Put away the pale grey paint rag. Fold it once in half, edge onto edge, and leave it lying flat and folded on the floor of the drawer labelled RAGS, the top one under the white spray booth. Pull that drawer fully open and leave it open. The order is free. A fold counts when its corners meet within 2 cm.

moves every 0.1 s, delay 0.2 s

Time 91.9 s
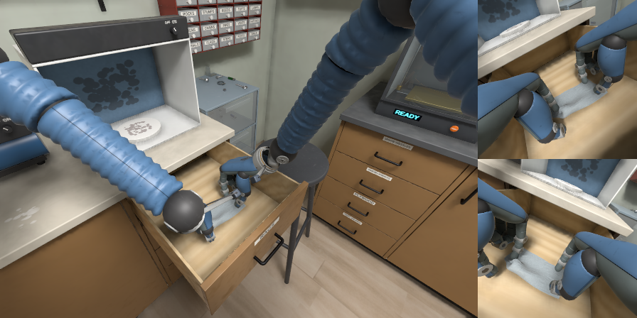C540 R497660378488598487428501569016t526546698i529605700m511570618r481565604e561498328 L474661345521598501559488420024t526460698i527391700m511430619r482435606e398523328

R472496466490499518500
R470501464490500519500 Li499496501
R471503465490500519500
R476509471492500516500
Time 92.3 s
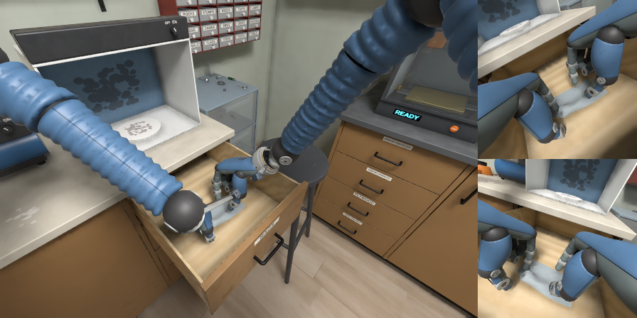C540 R489655369474594479427495569021t526542698i528607700m510570620r481565606e572500330 L474661345521598501559488420025t526460698i527389699m511430619r482435606e398523328

R484515479494500512500
R491518488496500507500 Li499497501
R496516495
R499510498
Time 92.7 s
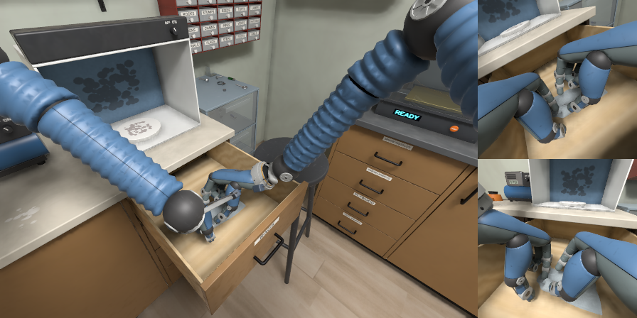C540 R479657359457585470429489569021t526542698i528607700m510570620r481565606e579512335 L474661345521598501559488420025t526460698i527389700m511430619r482435606e398523329

hold
hold
hold
Li499497500
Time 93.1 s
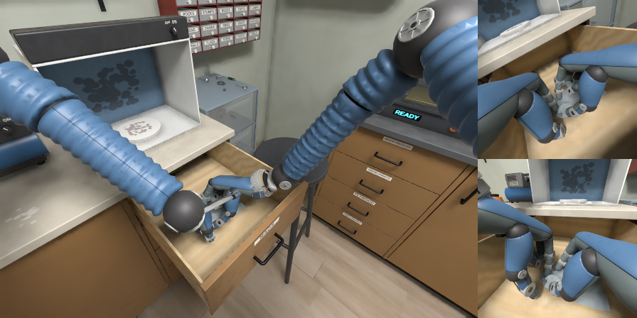C540 R477662357455583468429488569021t526542698i528607700m510570620r481565606e579518336 L474661345521598501559488420025t526460698i527390700m511430619r482435606e398523328

Rt500499501
hold
R501499500
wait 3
R500499499 Li499498501
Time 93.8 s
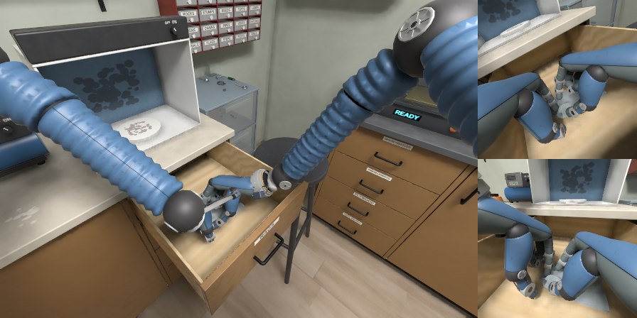C540 R478661358455584468429488570021t527542698i528607700m510570620r481565606e579518336 L474661345521598501559488420025t526460698i527390700m511430619r482435606e398523328

R498499501t499499500
R496499502 L500501499
R496500502
R498501501
Rt498501499 L500501499
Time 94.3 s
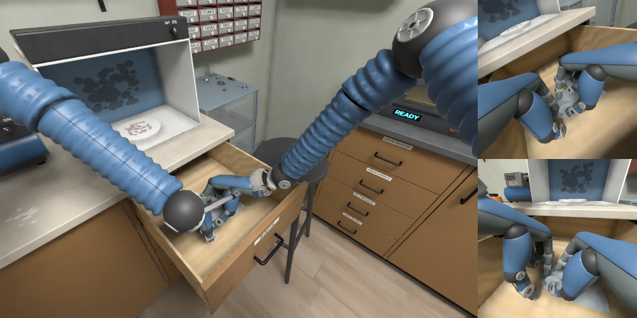C540 R477661358455584468429488570022t527541698i528607700m510570620r481565606e579518336 L474661345520598501559488420025t526460698i527390700m511430619r482435606e398523329

hold
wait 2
R500501499t497502500 L498501499i499497500
L496501500
Rt496502500 L494501501
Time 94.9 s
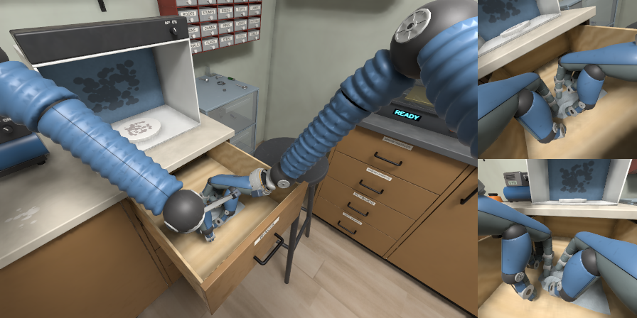C540 R477662359455584468429489570022t528541698i528607700m510570620r481565606e578518336 L474661345521598501559488420025t526460698i527390700m511430619r482435606e398523328

L493501501i499497500
R500500499 L492501501
L492501502
Rt495502499 L492500502
